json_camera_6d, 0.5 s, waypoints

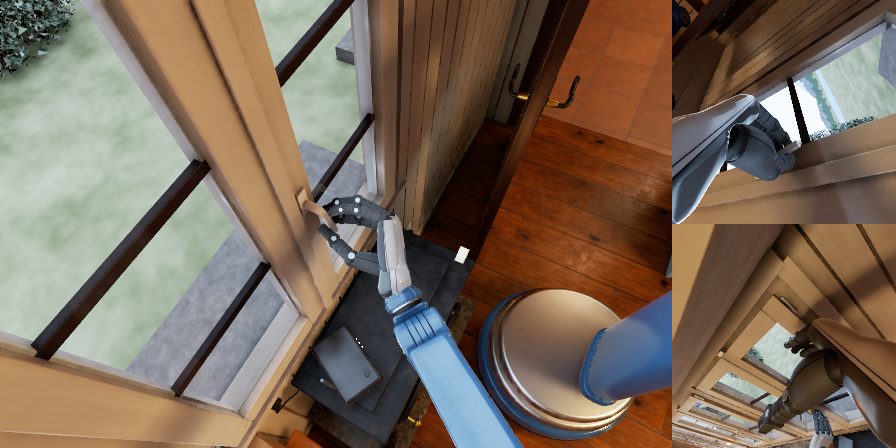R 245 -461 372, -67 72 -16, -70 -54 47, 136, tips 21 -15 175, 30 148 177, 6 149 178, -18 150 173, -40 147 146. L -10 -2 825, -88 -36 32, -43 89 -18, 3, tips 22 -50 176, 29 -74 178, 6 -75 177, -18 -79 172, -39 -75 155. Camera 2086, -11 -48 -87
{"right": {"position": [0.245, -0.461, 0.372], "rotation": [-0.247, -0.429, -0.869, -0.697, -0.544, 0.467], "gripper": 0.136, "thumb": [0.021, -0.015, 0.175], "index": [0.030, 0.148, 0.177], "middle": [0.006, 0.149, 0.178], "ring": [-0.018, 0.150, 0.173], "little": [-0.040, 0.147, 0.146]}, "left": {"position": [-0.010, -0.002, 0.825], "rotation": [0.219, 0.290, 0.932, -0.426, 0.887, -0.176], "gripper": 0.003, "thumb": [0.022, -0.050, 0.176], "index": [0.029, -0.074, 0.178], "middle": [0.006, -0.075, 0.177], "ring": [-0.018, -0.079, 0.172], "little": [-0.039, -0.075, 0.155]}}

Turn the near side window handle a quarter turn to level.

{"right": {"position": [0.245, -0.461, 0.372], "rotation": [-0.246, -0.430, -0.869, -0.697, -0.544, 0.466], "gripper": 0.136, "thumb": [0.021, -0.015, 0.175], "index": [0.030, 0.148, 0.177], "middle": [0.006, 0.149, 0.178], "ring": [-0.018, 0.150, 0.173], "little": [-0.040, 0.147, 0.146]}, "left": {"position": [0.010, -0.046, 0.818], "rotation": [0.460, -0.271, 0.846, -0.206, 0.894, 0.398], "gripper": 0.000, "thumb": [0.024, -0.076, 0.166], "index": [0.029, -0.058, 0.171], "middle": [0.007, -0.068, 0.174], "ring": [-0.017, -0.075, 0.171], "little": [-0.038, -0.073, 0.154]}}
